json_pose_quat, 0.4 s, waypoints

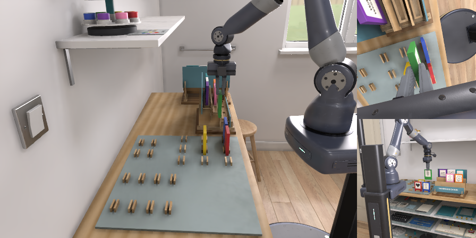R 382 -242 233, 1 1 -100, -99 12 0, 11. Base. Camera 595 812 581, -3 -91 -40, -100 5 -2
{"arm": {"position": [0.382, -0.242, 0.233], "rotation": [0.006, -0.662, 0.750, 0.002], "gripper": 0.011}, "base": [0.000, 0.000, 0.000]}

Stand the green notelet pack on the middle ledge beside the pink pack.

{"arm": {"position": [0.375, -0.338, 0.236], "rotation": [0.004, -0.661, 0.751, 0.002], "gripper": 0.009}}
